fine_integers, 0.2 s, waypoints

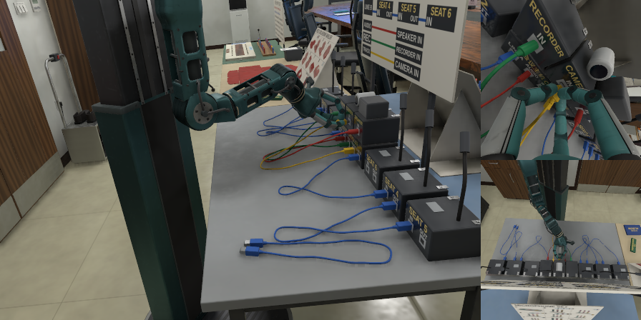R 311 364 115, 72 43 -54, 68 -60 42, 5, tips 0 -15 151, 3 1 147, -13 7 152. Base. Camera 631 -683 508, -50 75 -43, 85 51 -10
31147,36384,11482,-23695,-13919,-14983,530,0,-1513,15107,257,148,14653,-1278,738,15158,0,0,0

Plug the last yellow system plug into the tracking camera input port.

31343,36510,11554,-23689,-13910,-14994,0,-200,686,13808,144,41,14630,1112,-1456,12974,3,0,5
